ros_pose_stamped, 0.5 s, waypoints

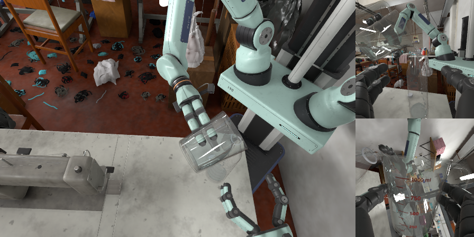R 583 -15 358, 35 93 -11, 43 -5 90, 109, tips 0 -70 177, 15 62 178, -15 60 178. L 559 138 267, -49 -87 5, -87 49 0, 116, tips 0 70 177, 15 -68 178, -15 -68 178. Camera 850 96 850, -42 -37 -83, -72 69 6
right_pose: {position: {x: 0.5834, y: -0.0148, z: 0.3580}, orientation: {x: -0.289, y: -0.688, z: -0.666, w: 0.021}}
right_gripper: {position: 0.1088}
right_thumb: {thumb_x: 0.0000, thumb_y: -0.0700, thumb_z: 0.1765}
right_index: {index_x: 0.0152, index_y: 0.0621, index_z: 0.1781}
right_middle: {middle_x: -0.0152, middle_y: 0.0604, middle_z: 0.1780}
left_pose: {position: {x: 0.5592, y: 0.1383, z: 0.2667}, orientation: {x: 0.346, y: -0.596, z: 0.365, w: 0.627}}
left_gripper: {position: 0.1159}
left_thumb: {thumb_x: 0.0000, thumb_y: 0.0701, thumb_z: 0.1767}
left_index: {index_x: 0.0152, index_y: -0.0684, index_z: 0.1784}
left_middle: {middle_x: -0.0152, middle_y: -0.0683, middle_z: 0.1784}

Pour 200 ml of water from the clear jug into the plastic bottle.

right_pose: {position: {x: 0.5827, y: -0.0147, z: 0.3592}, orientation: {x: -0.285, y: -0.688, z: -0.667, w: 0.017}}
right_gripper: {position: 0.0939}
right_thumb: {thumb_x: 0.0000, thumb_y: -0.0424, thumb_z: 0.1760}
right_index: {index_x: 0.0152, index_y: 0.0425, index_z: 0.1772}
right_middle: {middle_x: -0.0152, middle_y: 0.0434, middle_z: 0.1773}
left_pose: {position: {x: 0.5589, y: 0.1382, z: 0.2669}, orientation: {x: 0.346, y: -0.596, z: 0.365, w: 0.627}}
left_gripper: {position: 0.1161}
left_index: {index_x: 0.0152, index_y: -0.0686, index_z: 0.1783}
left_middle: {middle_x: -0.0152, middle_y: -0.0687, middle_z: 0.1783}
